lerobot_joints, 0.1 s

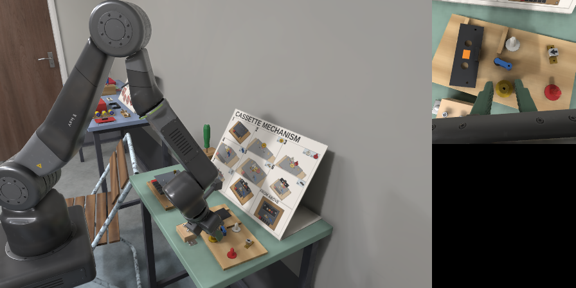R joints 27 45 101 63 25 77, 491 -163 33, 48 17 -86, 33 -94 0, 33. Torso joints 483. Camera 165 -759 607, 44 80 -40, 88 -47 2
{"j1.pos": 27.3, "j2.pos": 44.5, "j3.pos": 101.5, "j4.pos": 63.1, "j5.pos": 24.6, "j6.pos": 77.0, "grip.pos": 30, "t1.pos": 482.6}

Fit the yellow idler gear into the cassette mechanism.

{"j1.pos": 27.4, "j2.pos": 45.2, "j3.pos": 101.3, "j4.pos": 64.1, "j5.pos": 24.5, "j6.pos": 75.8, "grip.pos": 30, "t1.pos": 482.7}
